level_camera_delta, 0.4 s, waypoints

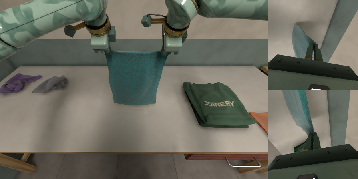R 119 217 429, 1 85 52, 2 -52 85, 4. L -106 215 437, 0 85 52, 0 -52 85, 6. Base. Head 0 45. Camera 1412, 0 71 71, 100 0 0

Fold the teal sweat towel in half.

R499500500500500500498 L499500500500500500501 B497433500 E500501
